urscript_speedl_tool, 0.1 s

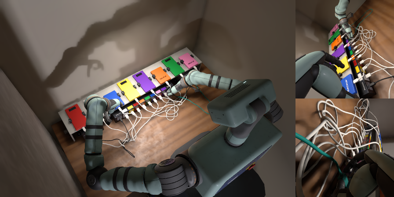R 176 1242 850, -27 88 39, -83 0 -56, 9, tips 14 23 90, 15 55 91, 5 36 62. L -134 1032 589, -7 100 5, -66 0 -76, 51, tips 13 4 104, 13 -82 105, 5 -37 62. Base. Camera 2074, 2 84 54, 100 -2 0

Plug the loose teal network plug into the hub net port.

speedl(in_tool([-0.008, -0.008, -0.046, 0.00, 0.00, 0.00]), a=5) # right
rq_move(217) # right
set_thumb([0.000, 0.000, 0.000]) # right
set_index([0.000, 0.000, 0.000]) # right
set_middle([0.000, 0.000, 0.000]) # right
speedl(in_tool([0.000, 0.000, 0.000, 0.00, 0.00, 0.00]), a=5) # left
rq_move(93) # left
set_thumb([0.000, 0.000, 0.000]) # left
set_index([0.000, 0.000, 0.000]) # left
set_middle([0.000, 0.000, 0.000]) # left
set_base([0.000, 0.000, 0.00])
